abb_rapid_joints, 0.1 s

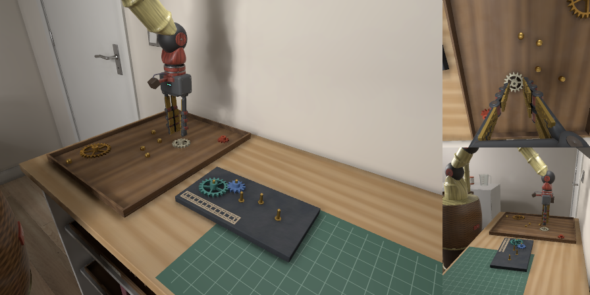R joints -10 37 16 84 0 43 -7, 674 109 904, -1 0 -100, -29 96 0, 32. Torso joints 247. Camera 316 -639 1277, 51 72 -48, 82 -57 0
MoveAbsJ [-9.6,36.6,16.4,84.1,0.0,43.3,-7.3], vmax, fine, tool0;
g_MoveTo 32.3;
Set_torso [247.5];

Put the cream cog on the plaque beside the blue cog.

MoveAbsJ [-9.5,36.8,16.5,84.0,0.0,43.1,-7.3], vmax, fine, tool0;
